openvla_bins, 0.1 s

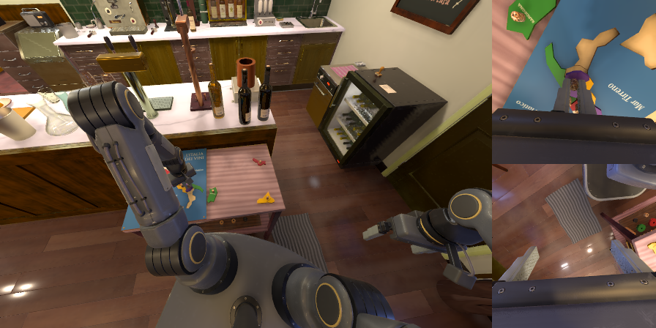R 391 210 440, 0 59 81, -96 -22 16, 110. L -283 103 801, 0 59 81, -78 50 -37, 10. Base. Camera 766, 0 -59 -81

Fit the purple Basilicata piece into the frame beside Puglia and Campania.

128 128 128 128 128 128 255 128 129 129 128 128 128 14 128 128 128
